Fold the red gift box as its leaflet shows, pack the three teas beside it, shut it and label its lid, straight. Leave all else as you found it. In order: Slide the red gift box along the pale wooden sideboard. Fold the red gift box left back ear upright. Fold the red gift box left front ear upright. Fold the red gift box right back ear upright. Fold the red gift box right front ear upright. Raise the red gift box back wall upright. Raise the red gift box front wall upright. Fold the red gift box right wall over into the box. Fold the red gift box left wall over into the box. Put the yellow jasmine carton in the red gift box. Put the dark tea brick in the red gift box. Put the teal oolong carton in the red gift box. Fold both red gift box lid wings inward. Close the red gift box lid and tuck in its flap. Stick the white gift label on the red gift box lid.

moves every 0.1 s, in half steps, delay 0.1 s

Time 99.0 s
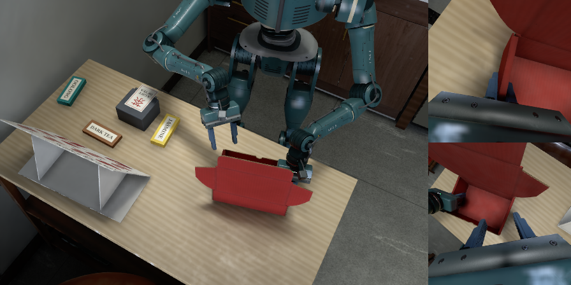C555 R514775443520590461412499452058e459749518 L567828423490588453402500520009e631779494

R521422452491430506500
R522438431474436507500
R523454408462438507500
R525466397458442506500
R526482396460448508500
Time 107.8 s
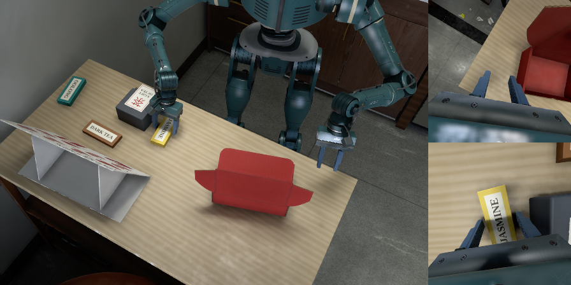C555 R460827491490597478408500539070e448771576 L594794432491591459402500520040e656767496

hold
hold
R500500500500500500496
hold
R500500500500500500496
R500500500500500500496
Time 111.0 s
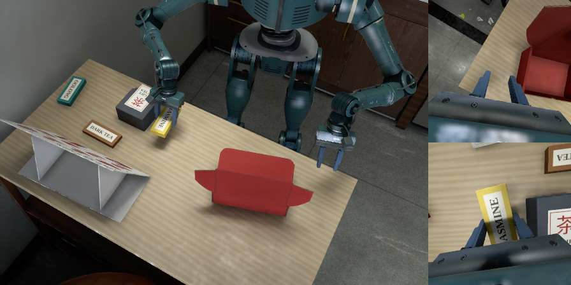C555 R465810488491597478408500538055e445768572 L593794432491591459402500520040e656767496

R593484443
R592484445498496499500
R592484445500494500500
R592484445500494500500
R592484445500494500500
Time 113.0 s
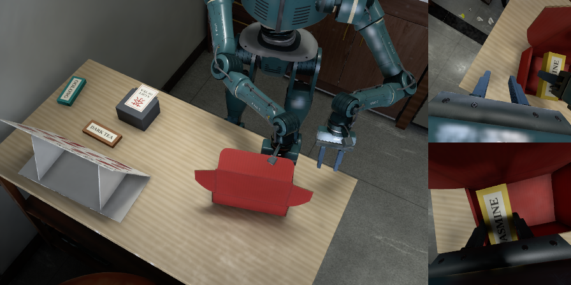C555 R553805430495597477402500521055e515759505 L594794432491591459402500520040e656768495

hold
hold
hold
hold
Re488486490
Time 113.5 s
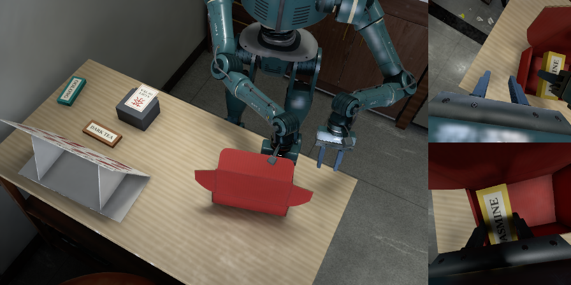C555 R553805430495597477402500521055e515759505 L594794432491591459402500520040e656768495

Re478476486
R498500499e475470484
R498500499500500500500e477470483
R498498499e479468484
R498498499e482466484
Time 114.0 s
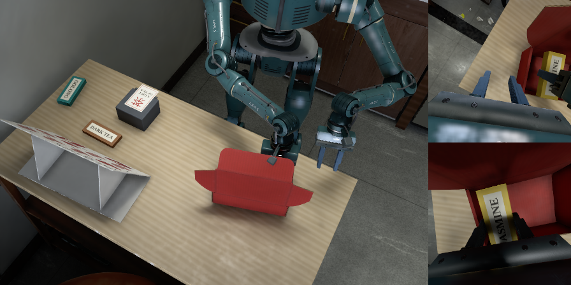C555 R553805430495597477402500520055e510754502 L594794432491591459402500520040e656767496

R499500497e487466487
R499520494500502500500e502484494
R501544491e519504503
R504560493e527512506
R506558494e531512508
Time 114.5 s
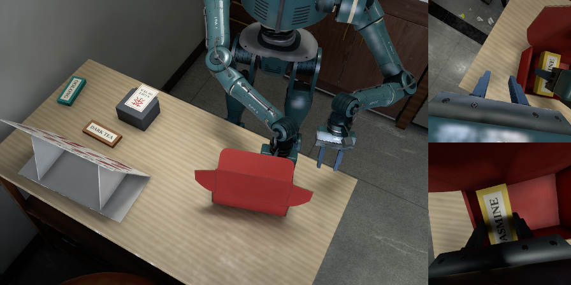C555 R553811429495597477402500521055e509749500 L594794432491591459402500520040e656768496

R508546495
R512538496
R510538495
R505542496
R501538498
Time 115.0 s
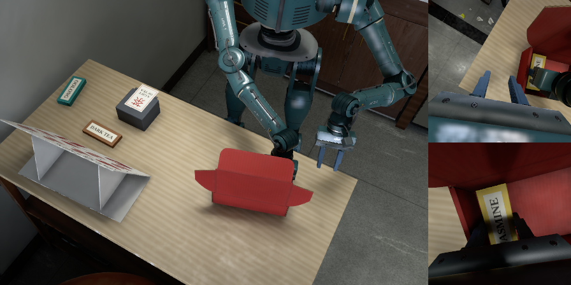C555 R555823427495597477402500521055e519751502 L594794432491591459402500520040e656768495

R498528499499500502507
R498514499
R500506500500500500510
R500504500500500500505
R503498499
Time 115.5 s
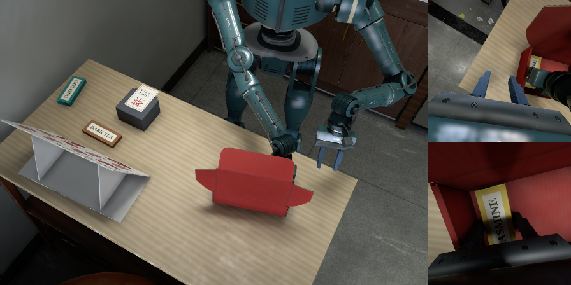C555 R555828427494597477402500521064e526752504 L594794432491591459402500520040e656768495

R500484500
R496464502
R491444504e430488484
R490428505e430478484
R490420508e440472483
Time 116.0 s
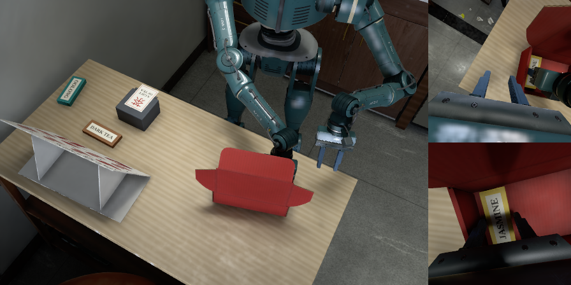C555 R554818428494597476402499521060e514750501 L594794432491591459402500520040e656768496

R493420507e453472489
R495446504e471476493
R497478501e492490497
R500498500
hold
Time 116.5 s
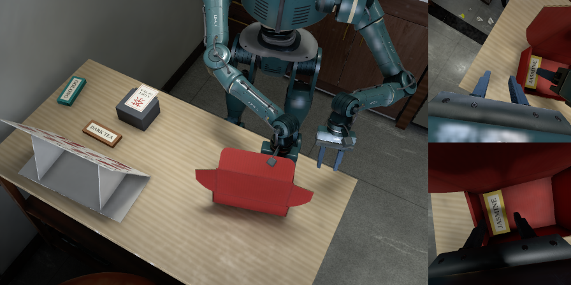C555 R553806429494597477402499521060e508745499 L594794432491591459402500520040e656768495

R496500502500500500503
R463500514501492498500
R423500527501482498500
R398502537503474499500
R396502541502474501500e379504530
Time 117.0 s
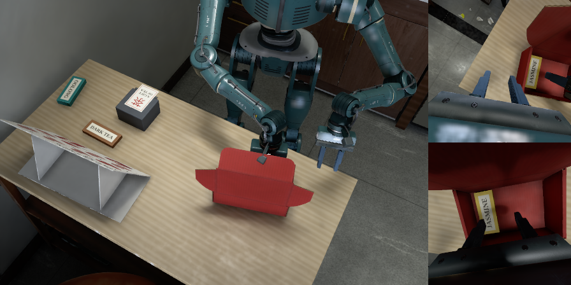C555 R540806434497597477401500510063e491748501 L593794432491591459402500520040e656768496

R399500540502474501500
R400498538502474501504
R399500540503474499500
R398500542503474499500
R399500540503474502500
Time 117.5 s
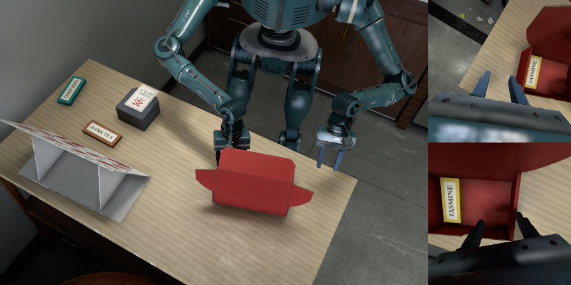C555 R514806445502597477401499487067e464748514 L594794432491591459402500520040e656768495

R399500540503474502503e425484559
R399500540503474499500e428478561
R396500541503476499500e435482565
R398500542502476501500e444486566
R399500540502474501503e450482563
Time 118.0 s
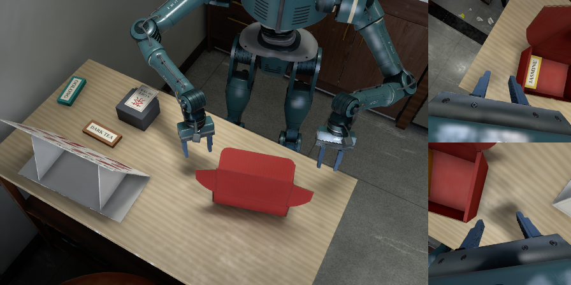C555 R490806454506598480406499467070e449744527 L594794432491591459402500520040e656768496

R398500542502474501500
R398500542502474501500
R398498542502474501500
R396498541502474501503
R398500542504474500500
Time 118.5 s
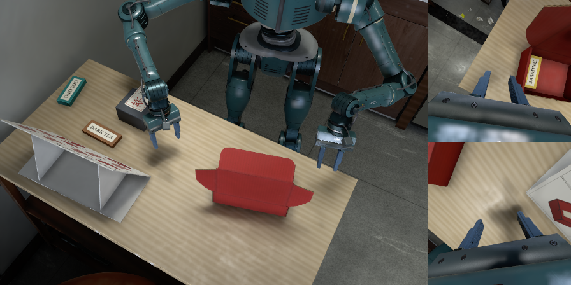C555 R461805466510598483417499444076e436739547 L594794432491591459402500520040e656768495

R398500542504474500500
R400502541502474501500
R400504541502474501500
R399508540502476501500
R399512540502476501500
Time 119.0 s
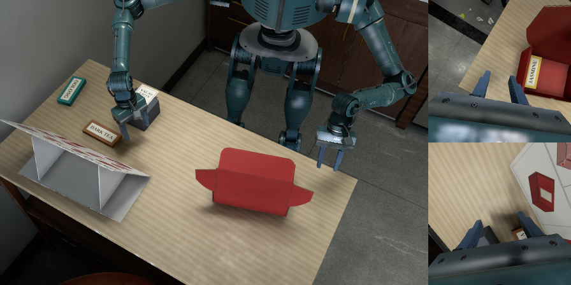C555 R434806477513598487432500426076e433737556 L594794432491591459402500520040e656768495

R399518540502478501500e497496508
R399522540502480501500e500498500
R400522538502480501500
R405524537502482501500
R437516524500488500500
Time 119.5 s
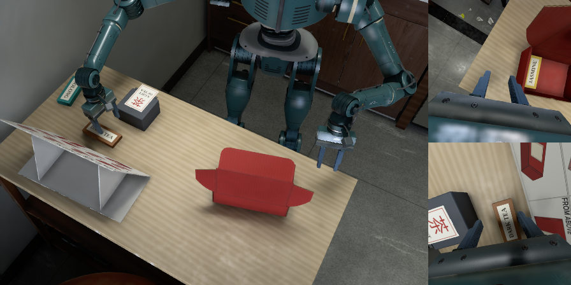C555 R408812487515598491447501415076e433738556 L594794432491591459402500520040e656767496

hold
R497500501
hold
hold
hold
R495524497
